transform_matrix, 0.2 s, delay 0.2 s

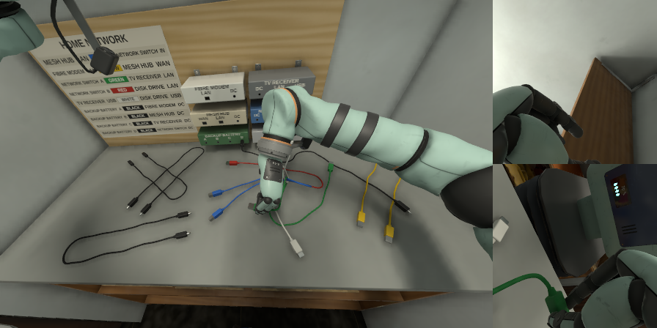R 425 80 101, -11 38 -92, -97 -25 1, 3, tips 17 28 105, 13 49 106, 5 38 53. L 506 181 500, 97 -13 21, 21 88 -42, 16, tips 13 -19 104, 13 -59 105, 5 -36 62. Base. Head 17 27. Camera 245 28 415, 67 25 -70, 27 -96 -9
right matrix: 0.229 -0.967 -0.107 0.425 -0.891 -0.253 0.378 0.080 -0.393 0.009 -0.920 0.101; gripper: 0.003; thumb: 0.017 0.028 0.105; index: 0.013 0.049 0.106; middle: 0.005 0.038 0.053
left matrix: 0.128 0.208 0.970 0.506 -0.449 0.884 -0.130 0.181 -0.884 -0.419 0.206 0.500; gripper: 0.016; thumb: 0.013 -0.019 0.104; index: 0.013 -0.059 0.105; middle: 0.005 -0.036 0.062
base: 0.000 0.000 0.000
head: 0.291 0.476

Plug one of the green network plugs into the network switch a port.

right matrix: 0.596 -0.778 -0.197 0.392 -0.742 -0.628 0.234 0.089 -0.306 0.006 -0.952 0.064; gripper: 0.000; thumb: 0.018 0.041 0.101; index: 0.015 0.036 0.102
left matrix: 0.128 0.208 0.970 0.506 -0.449 0.884 -0.131 0.181 -0.884 -0.419 0.206 0.500; middle: 0.005 -0.037 0.062
